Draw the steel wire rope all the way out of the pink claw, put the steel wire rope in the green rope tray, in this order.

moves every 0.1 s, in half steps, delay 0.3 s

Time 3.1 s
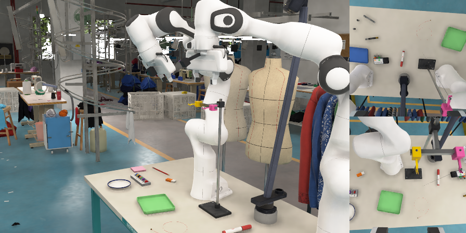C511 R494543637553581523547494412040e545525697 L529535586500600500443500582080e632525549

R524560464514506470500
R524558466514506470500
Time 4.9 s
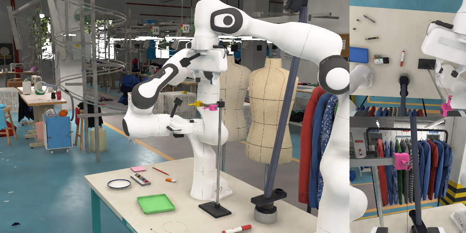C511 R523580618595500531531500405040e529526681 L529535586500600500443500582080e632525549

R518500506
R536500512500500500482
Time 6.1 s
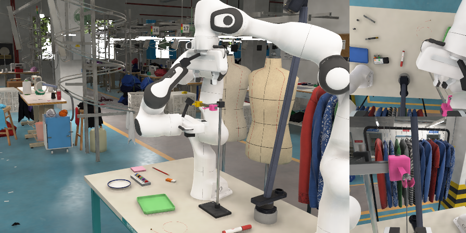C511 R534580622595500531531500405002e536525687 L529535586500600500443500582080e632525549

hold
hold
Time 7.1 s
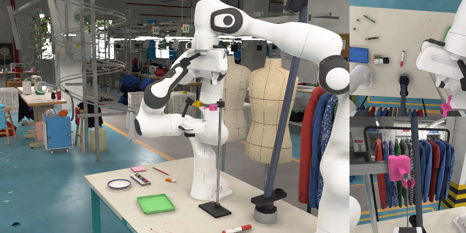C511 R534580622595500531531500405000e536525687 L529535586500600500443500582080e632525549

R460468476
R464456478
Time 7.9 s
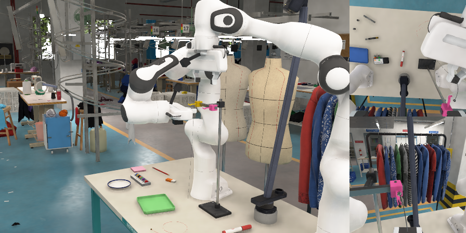C511 R520563614595501531531501405000e529526682 L529535586500600500443500582080e632525549

R490488494
hold
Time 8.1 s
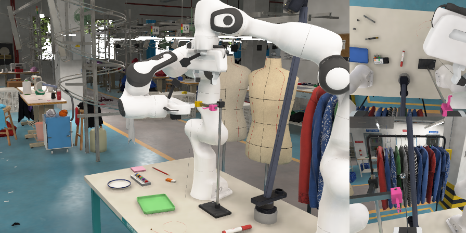C511 R518559613595501531531501405000e528526681 L529535586500600500443500582080e632525549

hold
hold
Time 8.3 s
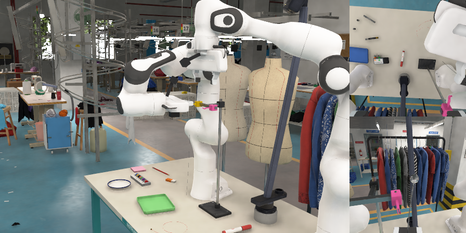C511 R517557612595500531531500405000e527526681 L529535586500600500443500582080e632525549

hold
hold
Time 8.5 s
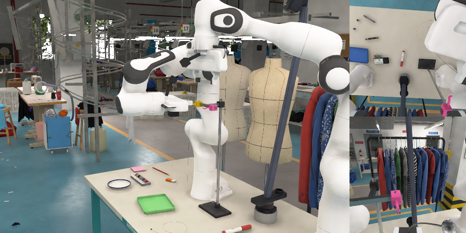C511 R517557612595500531531500405000e527526681 L529535586500600500443500582080e632525549

hold
hold
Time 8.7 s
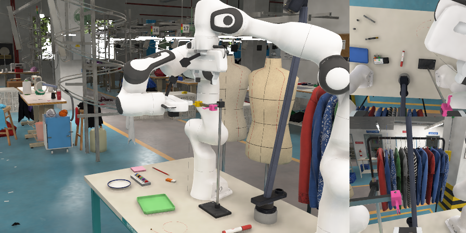C511 R517557612595500531531500405000e527526681 L529535586500600500443500582080e632525549

hold
hold
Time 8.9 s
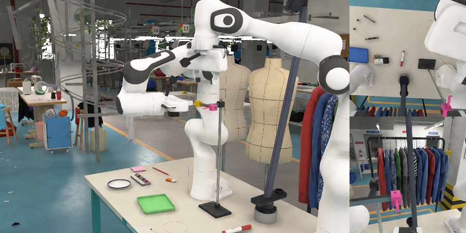C511 R517557612595500531531500405000e527526681 L529535586500600500443500582080e632525549

hold
hold
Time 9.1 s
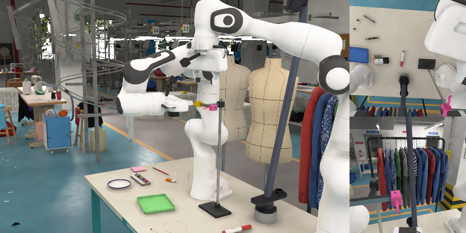C511 R517557612595500531531500405000e527526681 L529535586500600500443500582080e632525549

hold
hold
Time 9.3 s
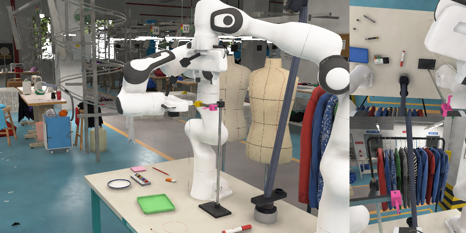C511 R517557612595500531531500405000e527526681 L529535586500600500443500582080e632525549

hold
R498500500
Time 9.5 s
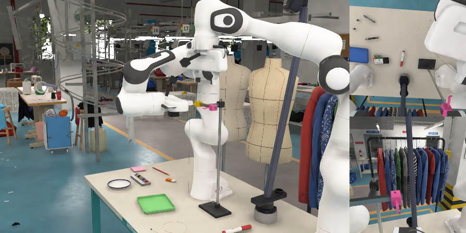C511 R517557612595500531531500405000e527526681 L529535586500600500443500582080e632525549

R490502504
R480504510
R470506518
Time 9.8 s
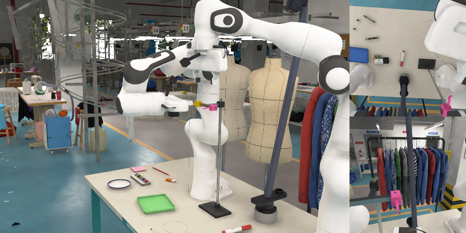C511 R517557612595500531531500405000e527526680 L529535586500600500443500582080e632525549

R464506526
R454512532
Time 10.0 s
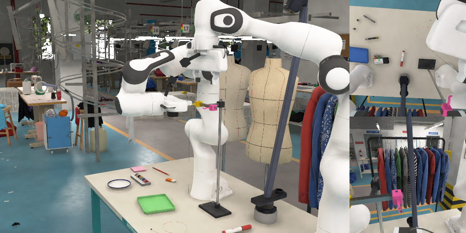C511 R515558613595500531531500405000e526527680 L529535586500600500443500582080e632525549

R446516538
R436524548
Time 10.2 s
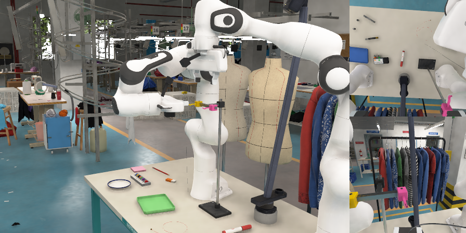C511 R511559616595500531531500405000e525527680 L529535586500600500443500582080e632525549

R432530556
R432536556500500500500
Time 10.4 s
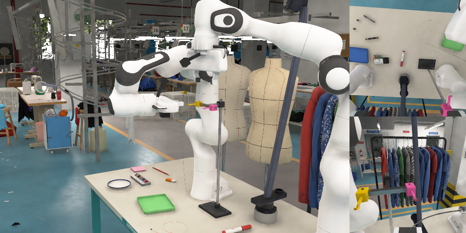C511 R505560620595500530530500405000e522527680 L529535586500600500443500582080e632525549

R436540556
R440548558
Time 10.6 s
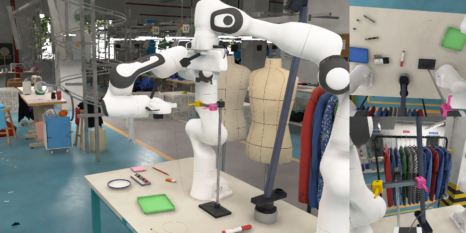C511 R497564626595500530530500405000e519528679 L529535586500600500443500582080e632525549

R444550556
R450548550
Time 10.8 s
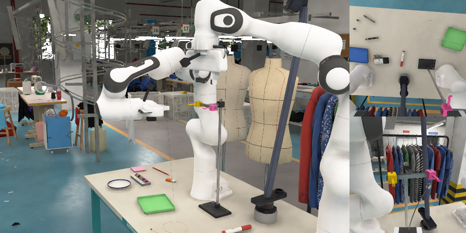C511 R490568632596500530530500404000e516529678 L529535586500600500443500582080e632525549

R458546542
R466540534
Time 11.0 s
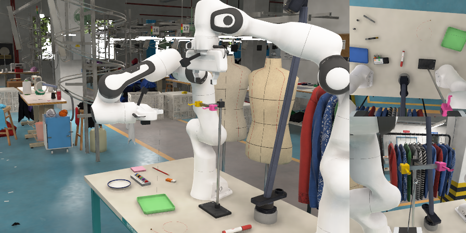C511 R484574639596500529529500404000e512530678 L529535586500600500443500582080e632525549

R474534528
R482526520
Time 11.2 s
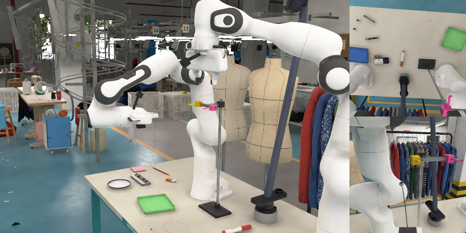C511 R479579644596500530530500404000e509532677 L529535586500600500443500582080e632525549

R488518514
R492510506
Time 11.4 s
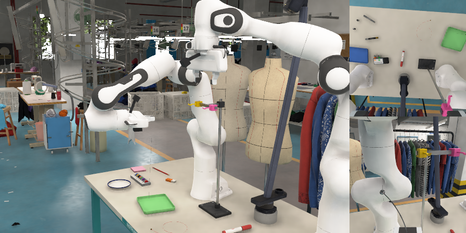C511 R476582647595500530530500405000e507533677 L529535586500600500443500582080e632525549

R498504502
hold
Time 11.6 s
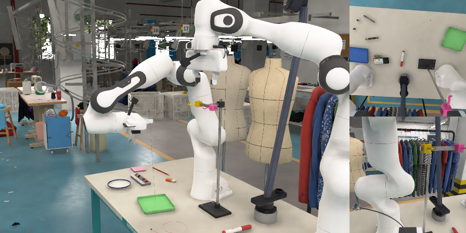C511 R475584648595500530530500405000e506533676 L529535586500600500443500582080e632525549

hold
hold
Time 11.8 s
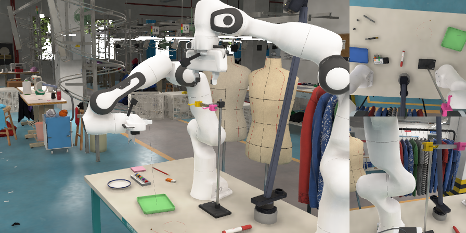C511 R474585649595500530530500405000e505534676 L529535586500600500443500582080e632525549

hold
hold
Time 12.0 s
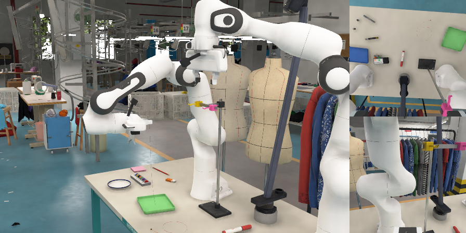C511 R474585649595500530530500405000e505533676 L529535586500600500443500582080e632525549

hold
hold
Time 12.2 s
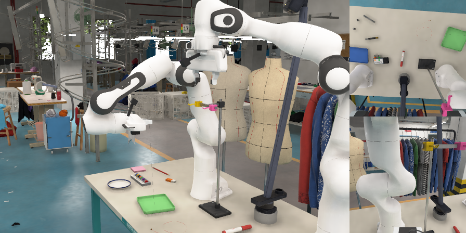C511 R474585649595500530530500405000e505533676 L529535586500600500443500582080e632525549

hold
hold
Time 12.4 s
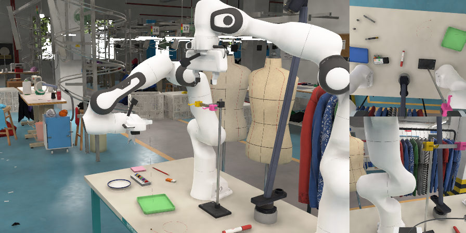C511 R474585649595500530530500405000e505533676 L529535586500600500443500582080e632525549

hold
hold
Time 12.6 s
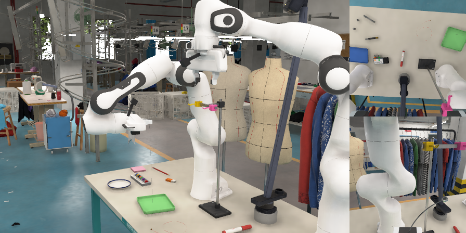C511 R474585649595500530530500405000e505533676 L529535586500600500443500582080e632525549

hold
hold
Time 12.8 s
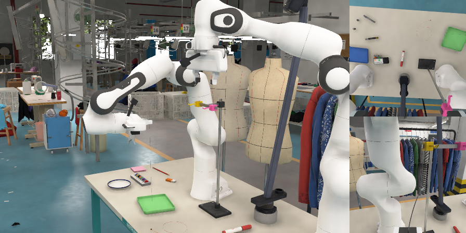C511 R474585649595500530530500405000e505533676 L529535586500600500443500582080e632525549

hold
hold
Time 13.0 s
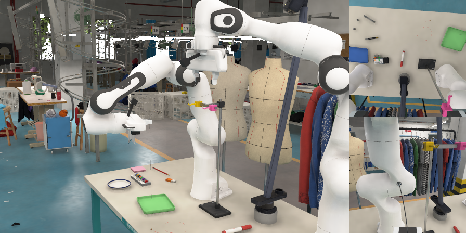C511 R474585649595500530530500405000e505533676 L529535586500600500443500582080e632525549

hold
hold
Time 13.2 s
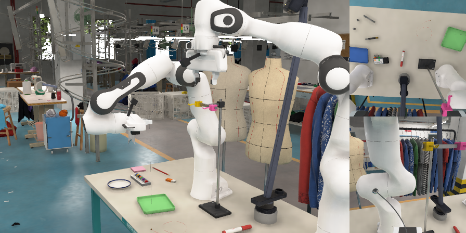C511 R474585649595500530530500405000e505533676 L529535586500600500443500582080e632525549

hold
hold
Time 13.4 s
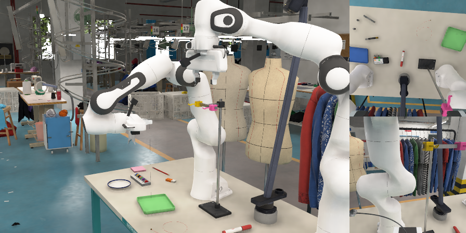C511 R474585649595500530530500405000e505533676 L529535586500600500443500582080e632525549

hold
hold
